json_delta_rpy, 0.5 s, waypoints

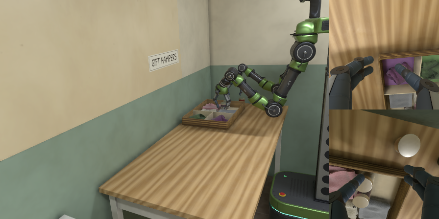R 606 -292 904, 1 0 -100, -96 -28 -1, 80, tips 0 -49 145, 12 48 147, -12 48 146. L 546 297 967, 0 1 -100, 98 -21 0, 43, tips 0 31 145, 12 -29 147, -12 -29 147. Base. Camera 50 1968 1500, 47 -83 -29, -88 -47 -8

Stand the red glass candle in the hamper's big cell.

{"right": {"position": {"x": -50.4, "y": -65.5, "z": -20.3}, "rotation": {"roll": 0.0, "pitch": 0.3, "yaw": 5.9}, "thumb": {"thumb_x": 0.0, "thumb_y": -0.3, "thumb_z": 0.0}, "index": {"index_x": 0.0, "index_y": 0.1, "index_z": -0.1}, "middle": {"middle_x": 0.0, "middle_y": 0.4, "middle_z": 0.0}}, "left": {"position": {"x": 0.2, "y": -0.1, "z": 0.1}, "thumb": {"thumb_x": 0.0, "thumb_y": 0.1, "thumb_z": -0.1}, "index": {"index_x": 0.0, "index_y": 0.1, "index_z": 0.1}, "middle": {"middle_x": 0.0, "middle_y": 0.4, "middle_z": 0.0}}, "base": {"forward": -0.2, "left": 0.2, "turn_left": 0.0}}
